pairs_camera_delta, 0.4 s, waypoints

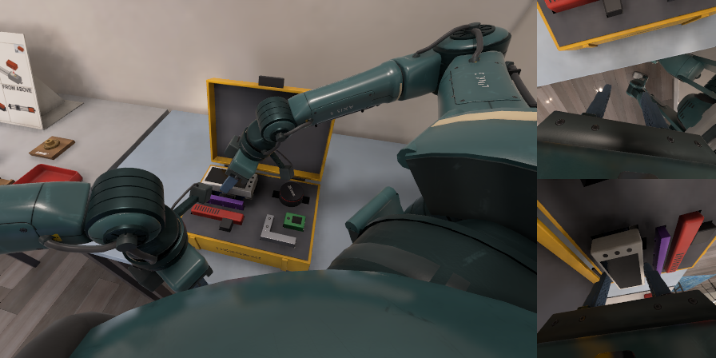R -91 -4 551, -50 48 73, -24 73 -64, 58. L -131 162 380, 2 65 76, 77 47 -42, 52. Base. Head -40 49. Camera 504, 0 -66 -75

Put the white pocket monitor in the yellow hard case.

R: position x=+0 y=+3 z=+4 grip=-12 | L: position x=+0 y=+0 z=+0 | base forward=+0 left=+0 turn_left=+0.0 | head pan=+0.2 tilt=+0.0
